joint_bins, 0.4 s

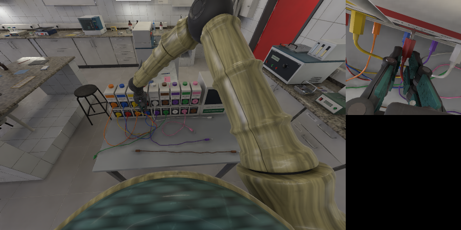R joints 122 -8 38 89 -56 -40 70, 765 168 175, 19 0 -98, 0 -100 0, 14. Torso joints 729. Camera 128 -6 776, 67 -5 -74, -7 -100 0

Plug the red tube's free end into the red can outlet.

121 130 130 114 126 121 121 0 129
